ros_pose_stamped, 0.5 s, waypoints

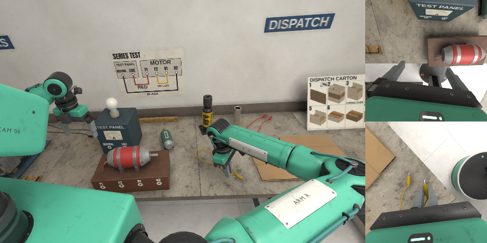R 524 -340 86, -10 -23 -97, -92 39 0, 12. L 488 245 273, 0 0 -100, 0 -100 0, 110. Base. Camera -16 -287 720, 80 18 -57, 18 -98 -6
right_pose: {position: {x: 0.5238, y: -0.3405, z: 0.0857}, orientation: {x: 0.547, y: -0.827, z: 0.072, w: 0.105}}
right_gripper: {position: 0.0115}
left_pose: {position: {x: 0.4876, y: 0.2448, z: 0.2727}, orientation: {x: -1.000, y: 0.000, z: 0.001, w: 0.000}}
left_gripper: {position: 0.1100}
base: {forward: 0.0000, left: 0.0000, turn_left: 0.000}

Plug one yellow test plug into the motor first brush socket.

right_pose: {position: {x: 0.4763, y: -0.2534, z: 0.1035}, orientation: {x: 0.767, y: -0.629, z: 0.101, w: 0.082}}
right_gripper: {position: 0.0000}
left_pose: {position: {x: 0.4878, y: 0.2450, z: 0.2726}, orientation: {x: -1.000, y: 0.000, z: 0.001, w: 0.000}}
base: {forward: -0.0002, left: 0.0001, turn_left: 0.000}
